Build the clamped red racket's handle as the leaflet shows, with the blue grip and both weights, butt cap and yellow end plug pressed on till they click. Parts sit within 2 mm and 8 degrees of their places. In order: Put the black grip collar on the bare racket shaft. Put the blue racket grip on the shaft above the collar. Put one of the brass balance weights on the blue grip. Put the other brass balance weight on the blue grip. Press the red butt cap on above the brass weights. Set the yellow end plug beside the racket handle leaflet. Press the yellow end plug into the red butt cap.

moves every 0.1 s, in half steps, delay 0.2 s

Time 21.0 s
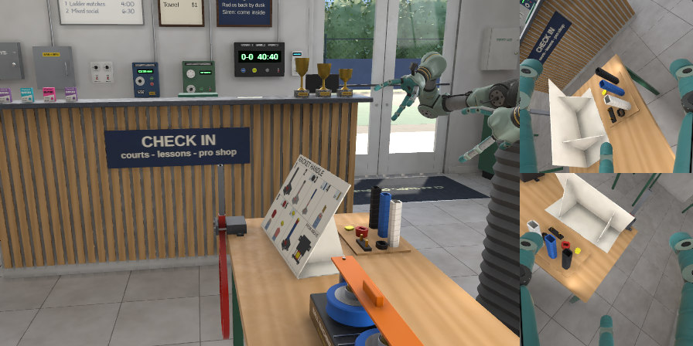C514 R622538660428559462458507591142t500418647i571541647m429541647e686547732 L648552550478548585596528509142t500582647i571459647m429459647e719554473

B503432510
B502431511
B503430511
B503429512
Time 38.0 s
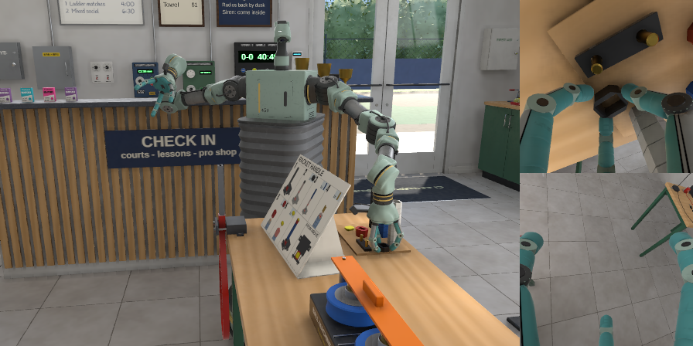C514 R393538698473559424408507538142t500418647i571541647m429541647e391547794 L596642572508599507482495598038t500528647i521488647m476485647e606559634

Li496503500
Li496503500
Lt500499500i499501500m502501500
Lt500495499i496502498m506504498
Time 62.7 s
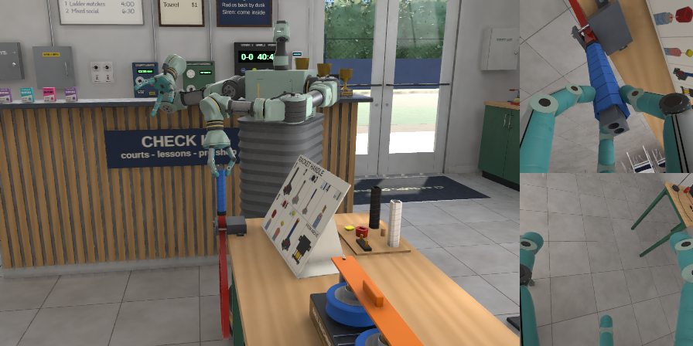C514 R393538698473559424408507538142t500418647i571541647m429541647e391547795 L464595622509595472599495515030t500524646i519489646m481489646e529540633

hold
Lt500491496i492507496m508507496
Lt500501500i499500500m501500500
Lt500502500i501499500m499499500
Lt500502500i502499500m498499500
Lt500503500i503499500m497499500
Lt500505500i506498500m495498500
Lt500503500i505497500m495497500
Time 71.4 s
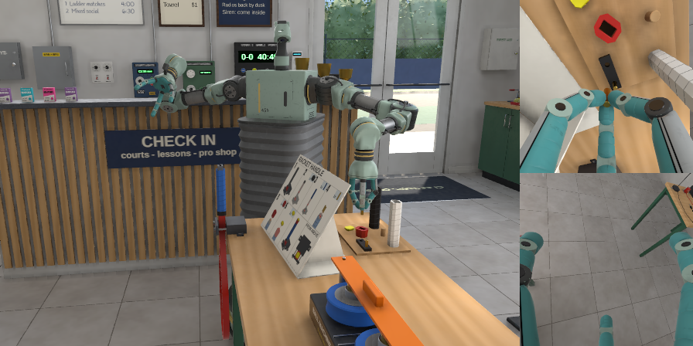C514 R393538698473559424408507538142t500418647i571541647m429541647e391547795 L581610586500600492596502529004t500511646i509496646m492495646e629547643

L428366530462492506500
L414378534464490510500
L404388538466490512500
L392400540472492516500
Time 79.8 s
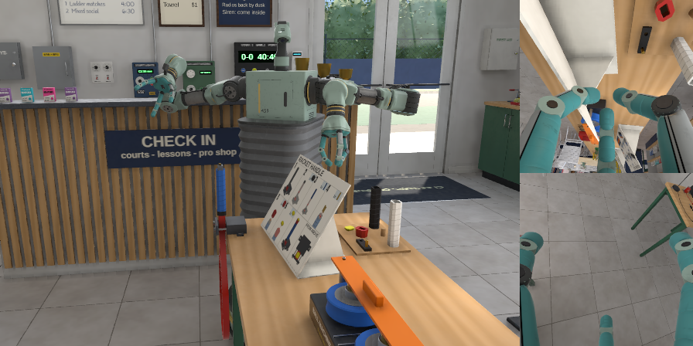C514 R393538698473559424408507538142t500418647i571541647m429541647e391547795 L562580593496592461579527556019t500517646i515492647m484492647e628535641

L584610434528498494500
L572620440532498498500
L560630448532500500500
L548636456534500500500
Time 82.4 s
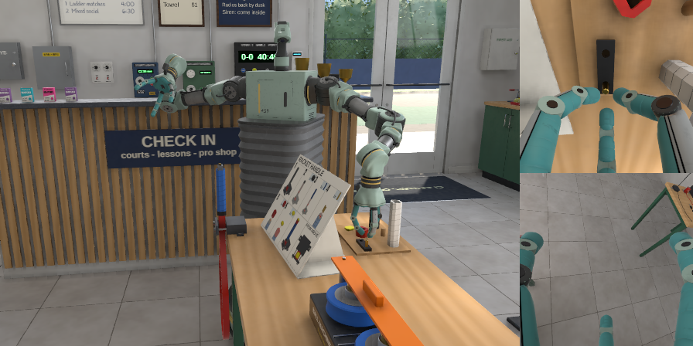C514 R393538698473559424408507538142t500418647i571541647m429541647e391547795 L584631575500600500579500562019t500517646i515492647m484492647e615556636

L498528502
hold
hold
Lt500496500i496502500m505502500
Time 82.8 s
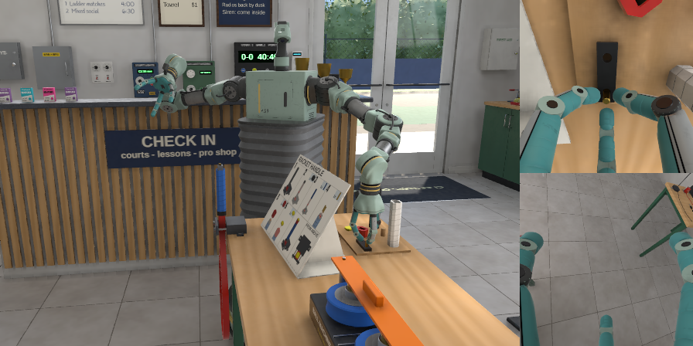C514 R393538698473559424408507538142t500418647i571541647m429541647e391547795 L584637575500600500578500562019t500517646i515492647m484492647e613559636

Li495503500
Lt500495501i495503500m505503500
Lt500495500i495503499m505503499
Lt500495500i495503500m505503500
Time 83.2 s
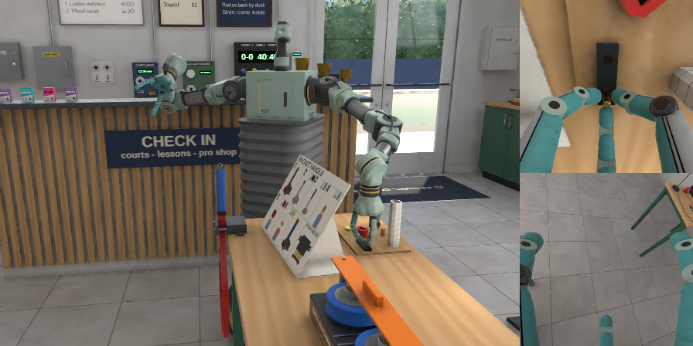C514 R393538698473559424408507538142t500418647i571541647m429541647e391547795 L584637575500600500578500562013t500515646i512493647m487493647e613559636

Lt500499499i499501499m501501499
Lt500496498i495503497m505503497
Lt500493496i491505494m510505494
L502496502t500490495i488506493m512507493
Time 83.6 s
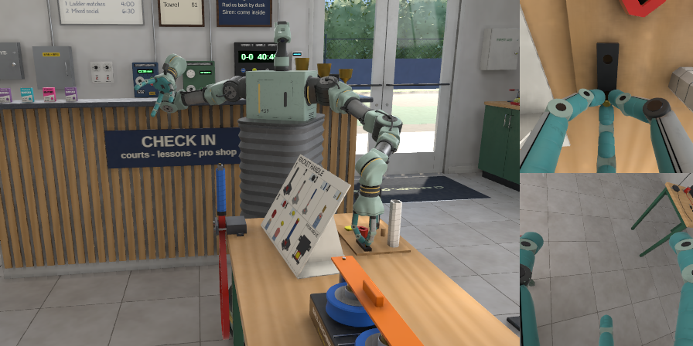C514 R393538698473559424408507538142t500418647i571541647m429541647e391547795 L584637575500600500578500562006t500511647i509495648m490494648e613559636

L500478502
L500456502t500492496
L500430502
L500408502
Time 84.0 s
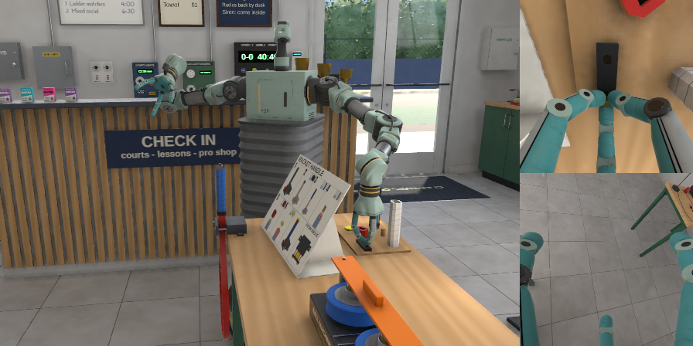C514 R393538698473559424408507538142t500418647i571541647m429541647e391547795 L584637575500600500578500562004t500510646i508495646m491495647e613559636

L500384502494500498500
L498366504490500498500
L490352508480500498500
L480346514474500498500
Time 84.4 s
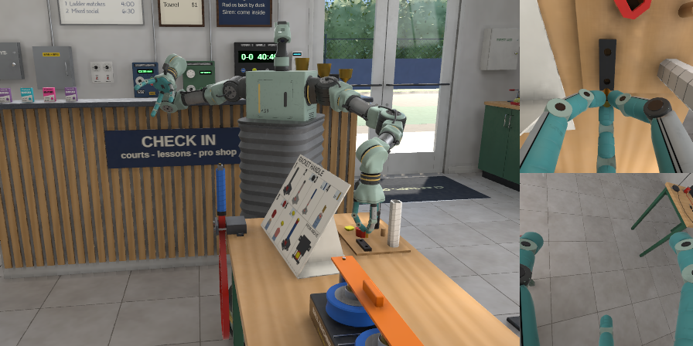C514 R393538698473559424408507538142t500418647i571541647m429541647e391547795 L584626575500600500578500562004t500511646i508495646m491495647e616553637

L466346520466500498500
L454350526462502500500
L438358532462502502500
L426366536462502504500
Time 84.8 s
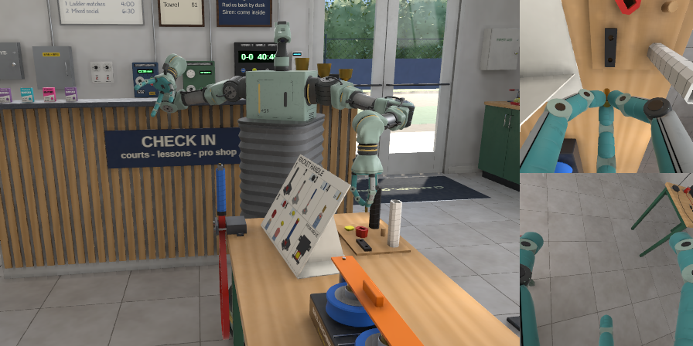C514 R393538698473559424408507538142t500418647i571541647m429541647e391547795 L581603576501599487578507562004t500511646i508495646m491495647e624544639

L412378540464502506500
L400388544466502508500
L390402548470502512500
L380412552476502514500
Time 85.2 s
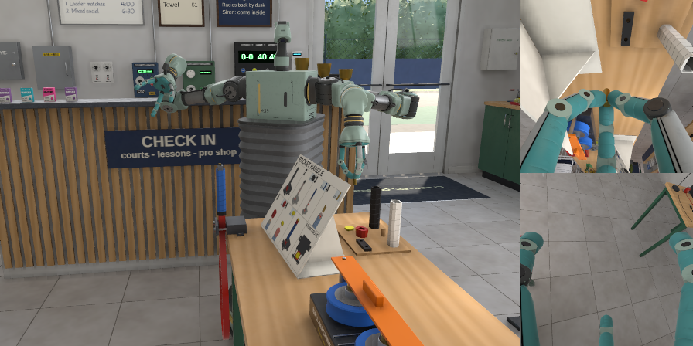C514 R393538698473559424408507538142t500418647i571541647m429541647e391547795 L571583580500595468579520558004t500511646i508495646m491495647e627537641

L374424554482504516500
L368434556488504516500
L366446556494506516500
L362456556502506516500
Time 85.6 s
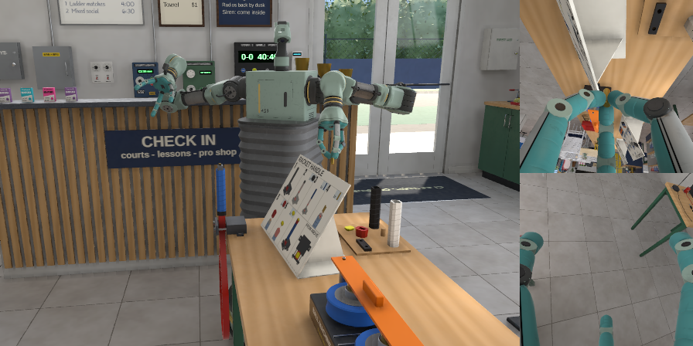C514 R393538698473559424408507538142t500418647i571541647m429541647e391547795 L556570585494589456578532554004t500511646i508495646m491495647e622533636

L360466556508506516500
L358472556514504514500
L358480556522504510500
L356486558526504506500
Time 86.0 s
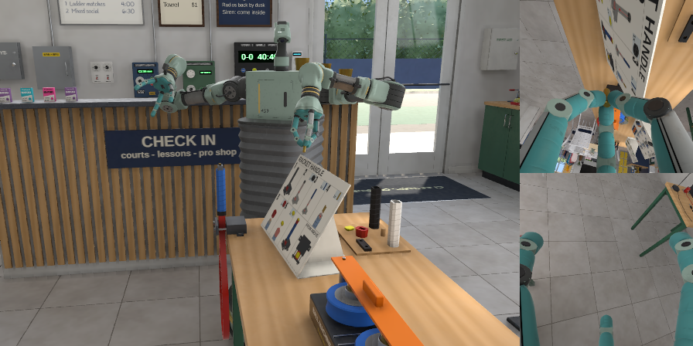C514 R393538698473559424408507538142t500418647i571541647m429541647e391547795 L535562593486587453576540551004t500511646i508495646m491495647e609528630

L356494556530504500500
L354500556532504496500
L354508556534504490500e338478486
L356514556536502488500e330486496
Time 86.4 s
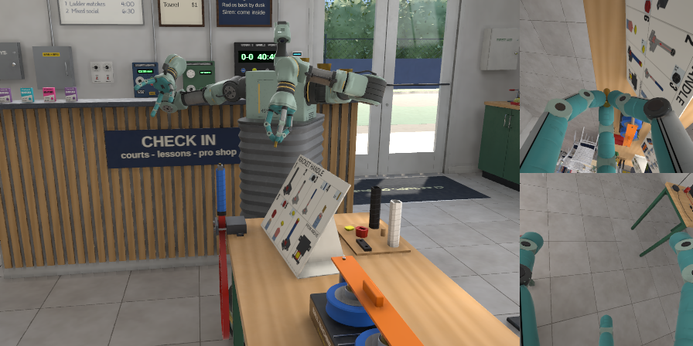C514 R393538698473559424408507538142t500418647i571541647m429541647e391547795 L511560603481592465575537555004t500511646i508495646m491495647e590522624

L358524556536502484500e324490508
L360534554534502480500e322498522
L370544550530502480500e326512530
L382552546524500480500
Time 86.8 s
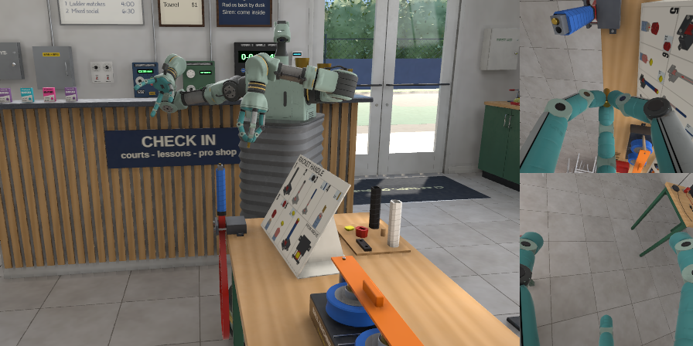C514 R393538698473559424408507538142t500418647i571541647m429541647e391547795 L488562611486598483578521559004t500511646i508495646m491495647e566519622

L410560536518500486500i490506494m511508493
L440564526512500490500
L470550516506500494500
hold
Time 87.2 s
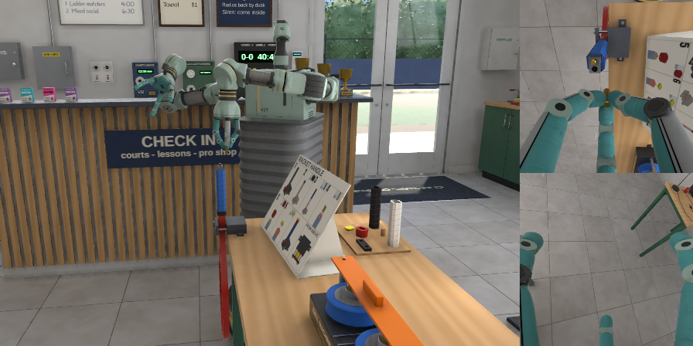C514 R393538698473559424408507538142t500418647i571541647m429541647e391547795 L469569619497600497580504560004t500511646i508495646m491495647e541520627

hold
hold
hold
hold
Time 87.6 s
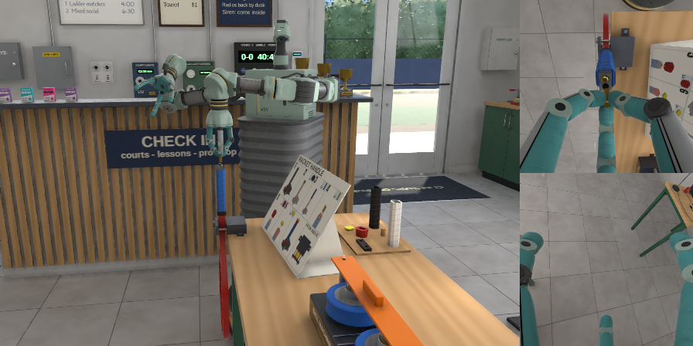C514 R393538698473559424408507538142t500418647i571541647m429541647e391547795 L466576621500600500580500560004t500511646i508496646m491495647e536524629

L500500500
L498502500502500500500
L498510500
L500518500
L502526500
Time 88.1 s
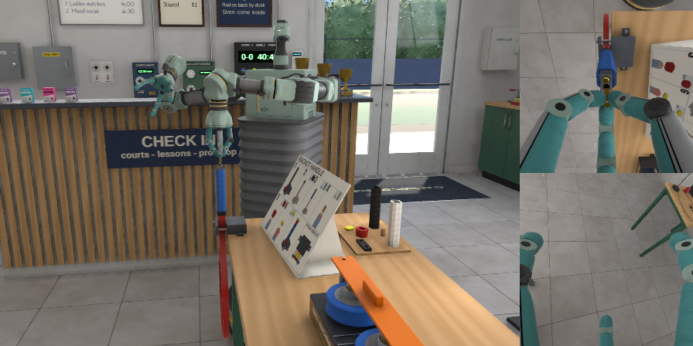C514 R393538698473559424408508538142t500418647i571541647m429541647e391547795 L465576621500600500580500560004t500511646i508496646m491495647e535524629

L504528500
L504526500
L504530502
Li490504495
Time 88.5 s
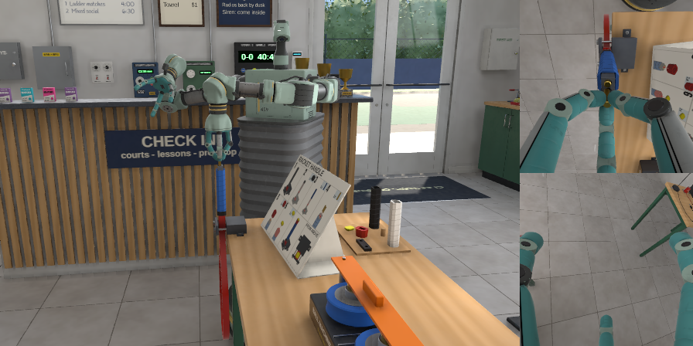C514 R393538698473559424408507538142t500418647i571541647m429541647e391547795 L465579620500600501580499560004t500511646i508496646m491495646e535527629

L502524500i492503496m510506494
Li496502498m509508494
hold
hold
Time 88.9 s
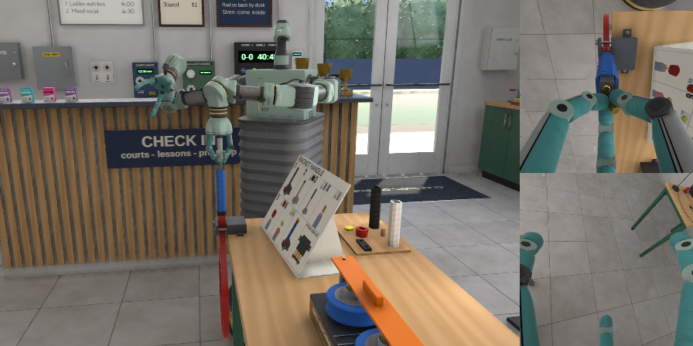C514 R393538698473559424408507538142t500418647i571541647m429541647e391547795 L465583621500600501580499560003t500513647i504497644m492495646e535529629

Lt500489495i497503499m508510494
hold
hold
Li497504498
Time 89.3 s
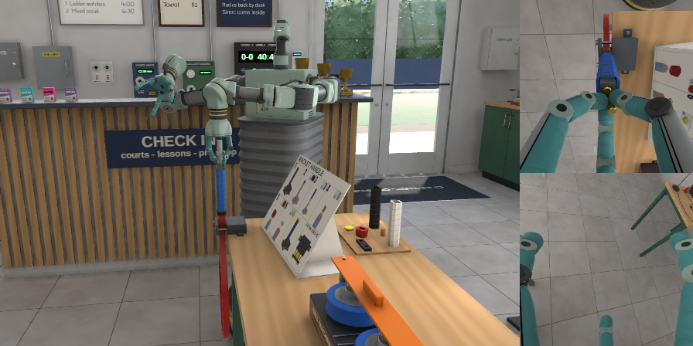C514 R393538698473559424408507538142t500418647i571541647m429541647e391547795 L465583620500600501580499560003t500513647i505496644m492495646e535529629

L506498500
hold
Lt500489494i498504498m508511493
hold
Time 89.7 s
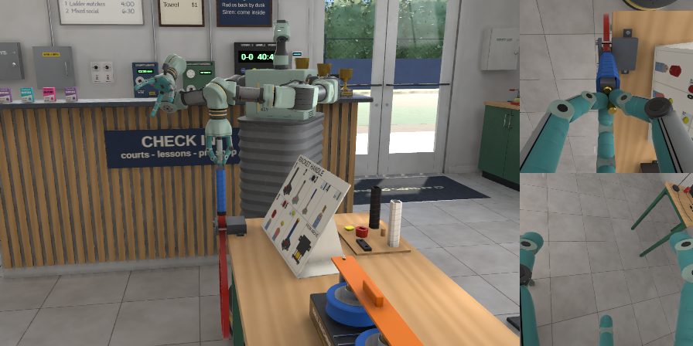C514 R393538698473559424408507538142t500418647i571541647m429541647e391547795 L465583620500600501580499560003t500513647i505497645m492495646e535529629

hold
L504494500502500498500
L504488500506500498500
L502488498518500494500i499504499
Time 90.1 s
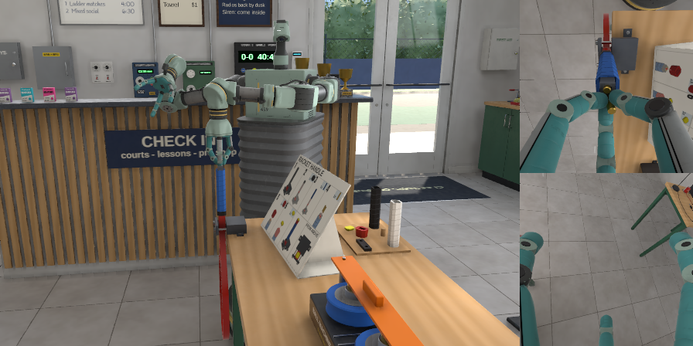C514 R393538698473559424408507538142t500418647i571541647m429541647e391547795 L465583620500600501580499560003t500512647i506496645m492495646e535529629

L502488496528500490500
L500492496536500488500
L500496498536500488500
L500498500526500492500
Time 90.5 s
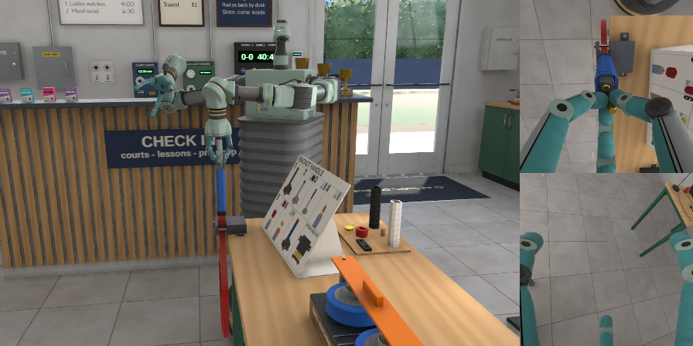C514 R393538698473559424408507538142t500418647i571541647m429541647e391547795 L465582620503600508579493560003t500512647i506497645m492495646e533529630

hold
L504498502506500498500
hold
L504496504
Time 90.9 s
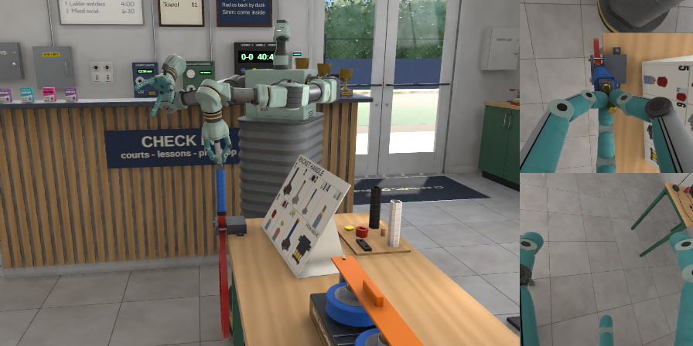C514 R393538698473559424408507538142t500418647i571541647m429541647e391547795 L465582620508597523579479558004t500512647i506497645m492495646e525528634

hold
L502496504500500498500t499488494m507511494
L502496506492500492500
L500496508484500484500t499489495i499502499m506509495
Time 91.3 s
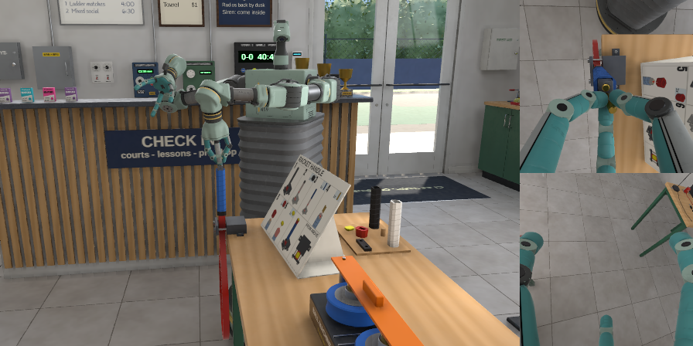C514 R393538698473559424408507538142t500418647i571541647m429541647e391547795 L465582620509597524579479558004t500512647i506497645m492495646e525528635

L498498510476500478500t499491496i500501500m504508497
L498498510476500478500t499490495i499502499m505509495
L498500508482500484500i499502499m505509496
L502502506490500490500t499489494m507510495
